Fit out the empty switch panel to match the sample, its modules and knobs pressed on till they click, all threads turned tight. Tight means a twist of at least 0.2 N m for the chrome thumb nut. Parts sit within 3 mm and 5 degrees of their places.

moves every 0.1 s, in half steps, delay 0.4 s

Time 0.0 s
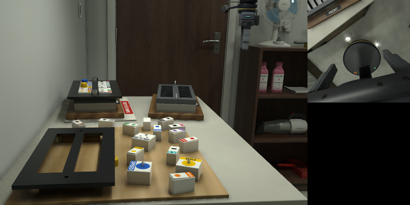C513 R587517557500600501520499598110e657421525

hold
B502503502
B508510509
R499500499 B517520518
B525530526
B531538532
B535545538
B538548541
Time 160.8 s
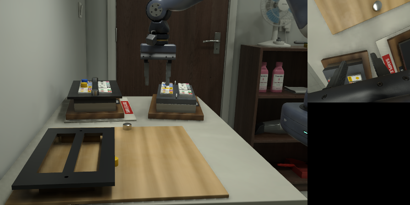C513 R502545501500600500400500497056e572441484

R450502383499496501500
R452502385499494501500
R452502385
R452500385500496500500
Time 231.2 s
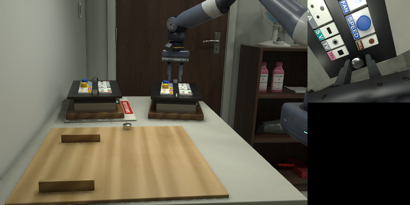C513 R525555582500600500400500503034e576461524

hold
hold
hold
hold
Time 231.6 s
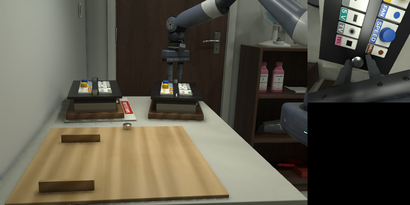C513 R525555582500600500413500451034e576461524

hold
R503498500500500500480
hold
R501500499
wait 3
R500500497500526503500
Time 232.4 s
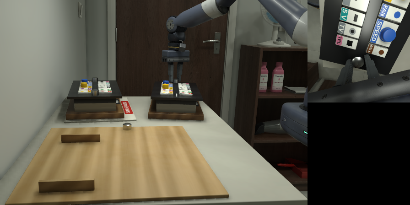C513 R525555582501600500413500451026e576461525

R500500497499574501500
R500500497500608500500
R499500496500620500500
R499500496500620500500
R497500497500618500500
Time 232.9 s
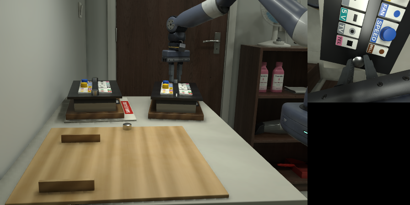C513 R525555582500600500409500457025e577461524

R497500497499620499500
R496500499499620499500
R494500497500620500500
R494500497500622500500
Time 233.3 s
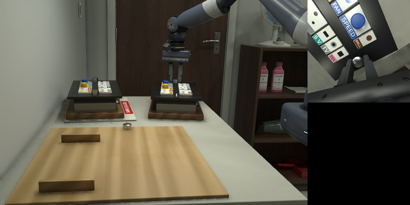C513 R525555582500600500408500539025e577461524

R494500500500620500500
R494500500501620501500
R494500500501620501500
R493500501501620501500
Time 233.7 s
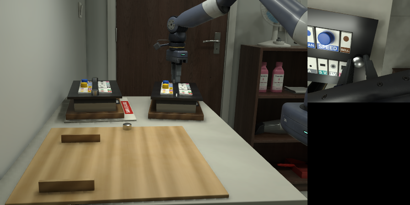C513 R526555582501600500462500593025e577461524

R494500503501622501500
R494500503501622501500
R496500504501620499500
R496500504501620499500
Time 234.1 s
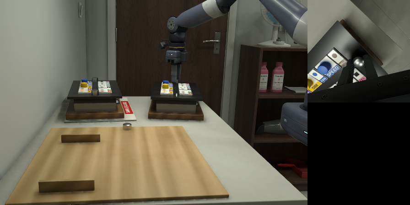C513 R526555581501600499558500581025e577461524

R497500503501620499500
R499500504503622500500
R499500504501620499500
R500500503501620499500
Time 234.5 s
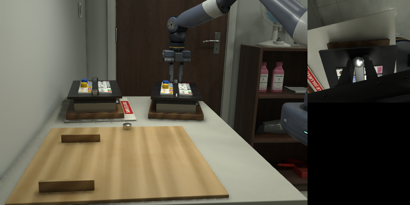C513 R525555581500600499600500505025e577461524

R500500503501620499500
R501500501500622500500
R501500501500620500500
R501500501499618499500
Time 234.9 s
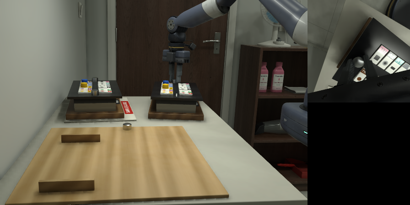C513 R525555581500600499566500425025e577461524

R501500499499592499500
R501500499500546500500
R501500499500512500500
hold
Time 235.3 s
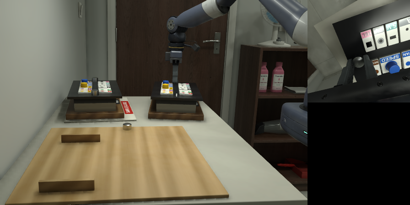C513 R525555582499600500482500402025e577461524

hold
R501500499500500500510
R501500499500500500508
hold
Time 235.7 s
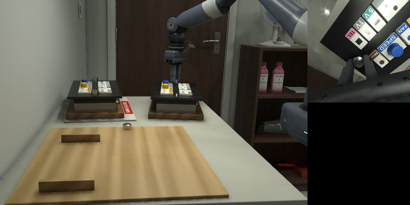C513 R525555582500600500444500417025e577461524

hold
R501496499500474500500
R501496499500426500500
R501498499501392501500
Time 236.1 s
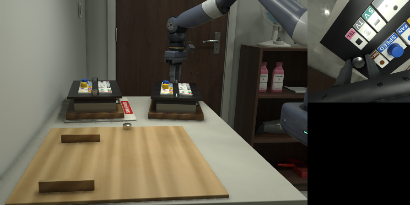C513 R525556582500600500443500418033e577461525

R501500499501382501500
R501498499501380501500
R500498500500380500500
R501498499500380500500
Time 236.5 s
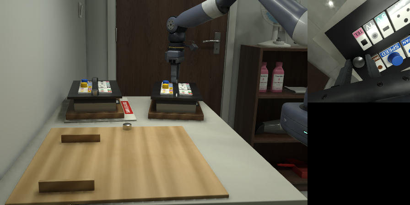C513 R525555582500600500466500406033e577461524

R500498497500380500500
R501498499499380501500
R501498499499382501500
R501498499501382501500
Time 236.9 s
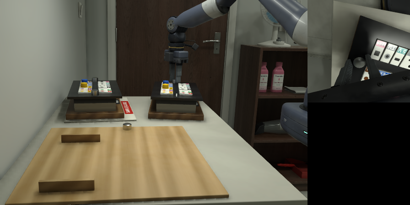C513 R525555582500600500552500414033e577461524

R501498499501380501500
R501498499501382501500
R501498499500382500500
R501498499500382500500
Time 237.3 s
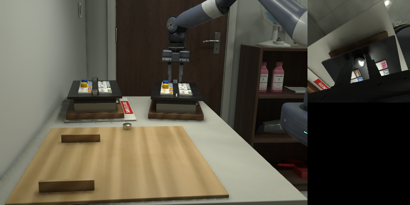C513 R525555582500600499599500487033e576461525

R500498500500380500500
R501498499501382501500
R501500499501380501500
R501498499500380500500
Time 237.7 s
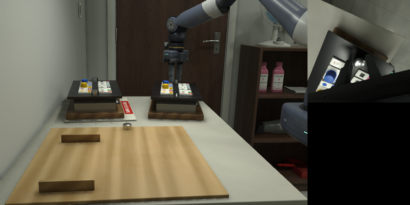C513 R525555582500600500572500569033e577461524

R501498499500380500500
R501498499501382501500
R501498499501382501500
R501498499500382500500
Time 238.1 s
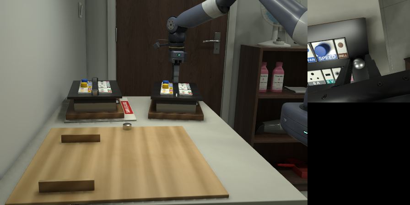C513 R525555582500600500491500600033e577461524

R501498499500380500500
R500498500500380500500
R500498500501380501500
R501500499500408503500
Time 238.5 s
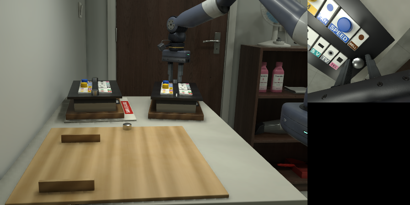C513 R525555582500600500411500546033e577461524

R503498497499456501500
R501498499
hold
hold
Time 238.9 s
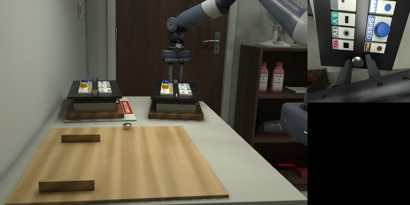C513 R525555582500600500408500460033e576461524

R501498499501500499481
hold
hold
hold
hold
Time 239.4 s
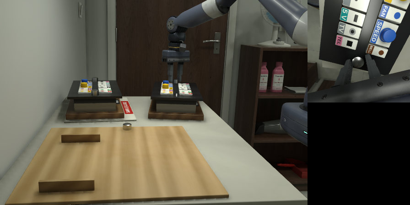C513 R525555582500600499413499450033e577461525

hold
R500498497499528501500
R500498497499576501500
R499498499500608500500
R499498499500618500500
